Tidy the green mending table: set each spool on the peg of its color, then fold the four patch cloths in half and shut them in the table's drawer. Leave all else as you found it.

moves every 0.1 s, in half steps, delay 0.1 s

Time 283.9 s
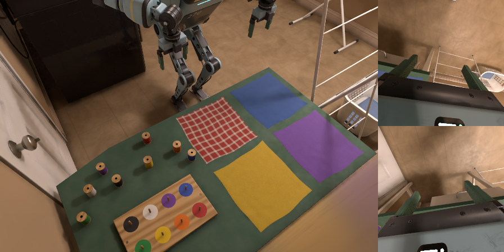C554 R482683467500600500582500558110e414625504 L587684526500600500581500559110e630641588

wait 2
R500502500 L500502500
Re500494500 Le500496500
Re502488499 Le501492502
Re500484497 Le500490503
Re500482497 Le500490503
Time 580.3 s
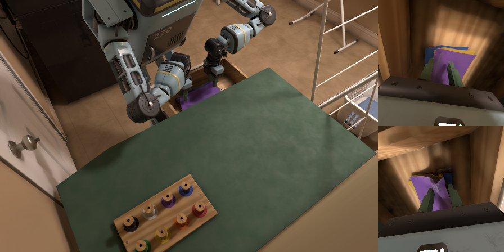C554 R493732460504600494446507584034e457673394 L530734486504600494554493416034e590668535

R500484500502498503500 L501486502
R500474500505500504500 L500478503504500502500
R498468501505500504500 L498472501507498502500
R499466498505498504500e506480488 L500470500505498504500
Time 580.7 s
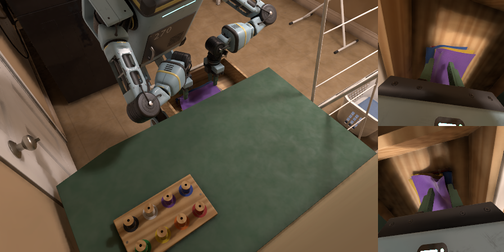C554 R493729460502600496446504584034e458671393 L530731487503600496554495416034e590667535

R502466493505498504500e504476485 L502470499505500504500
R512464476e496470478 L508468487505500504500
R520462457501500502497 L515466471
R523462447 L523468460
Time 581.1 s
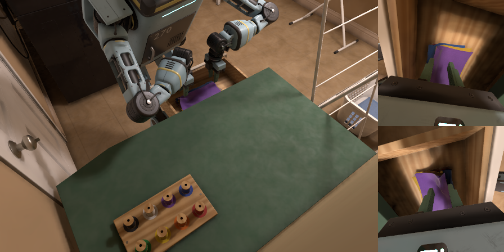C554 R493722458500600499445501583034e458666389 L531724486500600499555500416034e592664532

R519462445 L525468456
R499460443 L522466453499500498500
R478460439 L517462450
R463460435 L505460444496500498500
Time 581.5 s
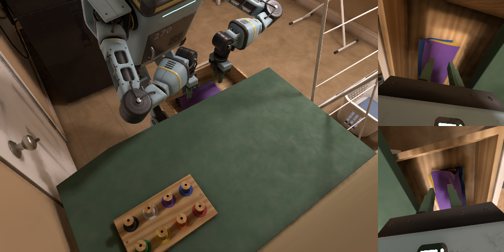C554 R496713446500600500445500583031e452658383 L536717476500600500555500416034e593659527

R459460433 L496458438494500495500
R460460435 L490456437494500495500
R463462438 L491458439494500495500
R470470447 L494466449495500496500e491478454
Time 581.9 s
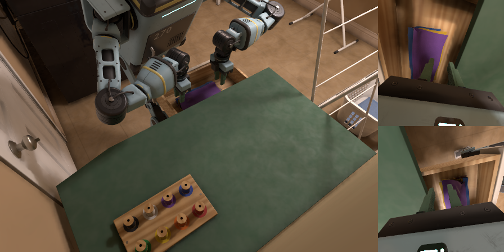C554 R488704432500600500445500583031e435649376 L536708463503600496555495416034e592656516

R477478463 L495476464496500498500e496478468
R488488481 L498488481e498490484
L499496496
hold
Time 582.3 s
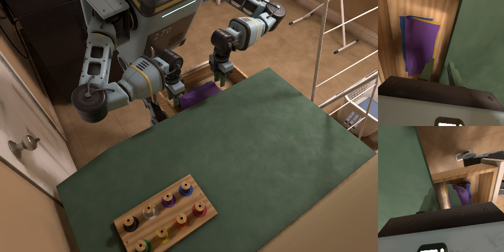C554 R483699423500600500445500583031e424643374 L535702455504600493555492417034e591652509

L500500500499500498500
hold
L500500500
hold
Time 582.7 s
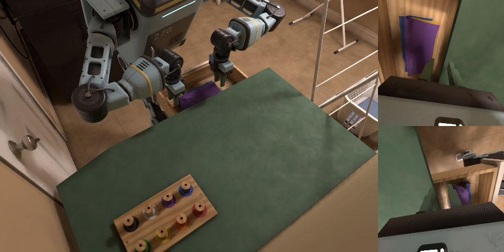C554 R483699423500600500445500583031e424643374 L535702455505600493555491417034e590652509

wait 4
L503500500 B497500500
B486502500
L498498501 B471504500
B458506500
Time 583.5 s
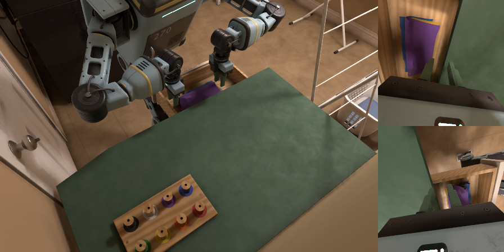C554 R482700424499600500445499583031e423643375 L534703456505600493555492417034e589652511

B448507500
B442508500
B441509500
B445508500
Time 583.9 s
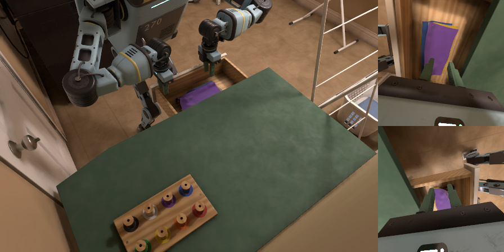C554 R469699442500600500445500583031e411643393 L521702474505600493555491417034e577652528

B453507500
B465505500
B479503500
hold
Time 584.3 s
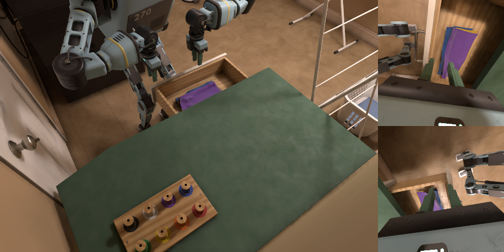C554 R457699460500600500445500583031e399643410 L509702492505600493555491417034e565652545

hold
L497510500495500496500 B500500500
L488518507488500491500
L475526517480500487500
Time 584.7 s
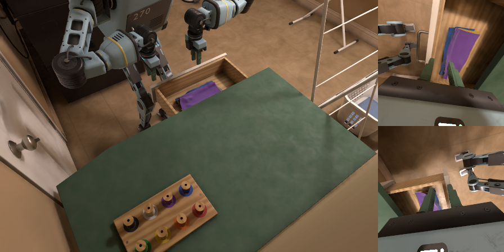C554 R457699461500600500445500583031e398643411 L508703493506599491555490417034e564652547

L470534517476500485500
L471540515475500484500
L471538515474500482500
L470536517472500483500
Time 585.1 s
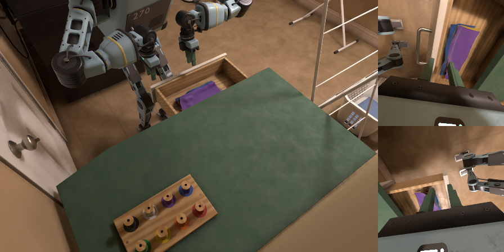C554 R456699461500600500445500583031e398643412 L502710496517596476553471420034e561659546

L470536517472500483500
L477538520475500484500
L484540522475500484500
L493542523475500484500
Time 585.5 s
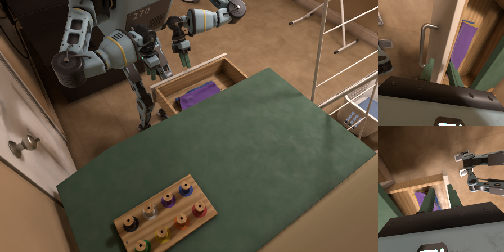C554 R456699462500600500445500583031e397643412 L496718500528586458548449428034e555668545

L499544526476502485500e483530510
L502544526476502485500e485532519
L504542525479500486500e480546540
L503534520482500489500e481546552
